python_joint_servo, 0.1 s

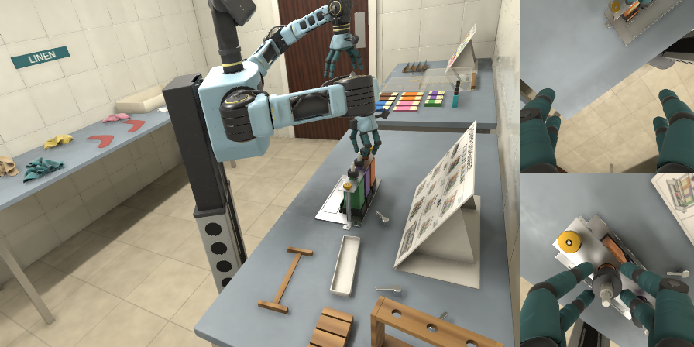R joints 92 3 -103 79 -85 78 -31, 450 60 165, 0 0 -100, 29 -96 0, 30, tips 19 -23 131, 19 23 131, -19 23 131, -19 -24 131. L joints 122 61 -97 102 -70 107 -116, 438 288 401, 0 0 -100, -93 -36 0, 112, tips 19 66 131, 19 -67 131, -19 -66 131, -19 66 131. Torso joints 756. Base. Camera 153 -1004 686, -7 89 -46, 99 -1 -17
right.servo_j([1.612, 0.052, -1.800, 1.383, -1.485, 1.355, -0.547])
right.gripper.move(0.030)
right.move_thumb(0.019, -0.023, 0.131)
right.move_index(0.019, 0.023, 0.131)
right.move_middle(-0.019, 0.023, 0.131)
right.move_ring(-0.019, -0.024, 0.131)
left.servo_j([2.130, 1.065, -1.695, 1.779, -1.230, 1.869, -2.028])
left.gripper.move(0.112)
left.move_thumb(0.019, 0.066, 0.131)
left.move_index(0.019, -0.067, 0.131)
left.move_middle(-0.019, -0.066, 0.131)
left.move_ring(-0.019, 0.066, 0.131)
torso.move(0.756)
base.move(0.000, 0.000, 0.000)

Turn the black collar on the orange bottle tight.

right.servo_j([1.613, 0.055, -1.800, 1.390, -1.490, 1.349, -1.223])
right.gripper.move(0.027)
right.move_thumb(0.019, -0.020, 0.131)
right.move_index(0.019, 0.020, 0.131)
right.move_middle(-0.019, 0.020, 0.131)
right.move_ring(-0.019, -0.019, 0.131)
left.gripper.move(0.111)
left.move_ring(-0.019, 0.065, 0.131)
